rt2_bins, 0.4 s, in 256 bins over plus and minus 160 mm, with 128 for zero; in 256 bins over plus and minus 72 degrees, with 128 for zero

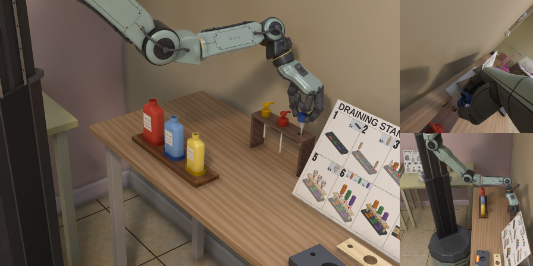R 583 475 194, 0 0 -100, 98 -18 0, 23, tips 20 33 148, 31 75 149, 8 75 150, -13 48 73. Base. Camera 962 -1043 983, -37 79 -49, 90 43 2

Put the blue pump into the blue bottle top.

0 120 125 172 128 128 155 238 129 134 126 127 125 127 128 125 126 128 130 124 128 128 128
